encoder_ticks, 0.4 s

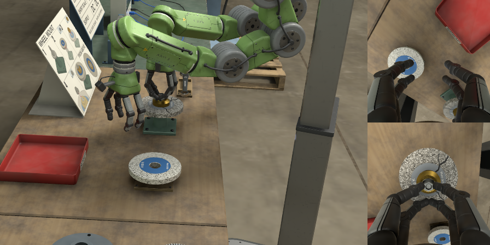R joints -44 -14 78 39 133 130 -8, 388 104 129, -1 -1 -100, -100 -10 1, 14, tips 19 -15 146, 18 15 147, -18 6 144, -18 -6 144. L joints 32 -28 81 61 118 151 -126, 398 392 171, 0 0 -100, 85 -53 0, 62, tips 18 39 147, 18 -39 147, -18 -39 147, -18 39 147. Torso joints 848. Base. Camera -144 1710 895, 24 -86 -45, -95 -30 6
1542,1892,2931,2490,3564,3524,1958,14,19,-15,146,18,15,147,-18,6,144,-18,-6,144,2407,1731,2968,2740,3387,3762,620,62,18,39,147,18,-39,147,-18,-39,147,-18,39,147,848,0,0,2048

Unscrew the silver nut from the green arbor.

1534,1820,3009,2473,3574,3502,1358,0,18,-3,142,19,-3,139,-18,-4,139,-18,4,139,2408,1729,2975,2738,3384,3766,615,62,18,39,147,18,-39,147,-18,-39,147,-18,39,147,845,0,0,2048
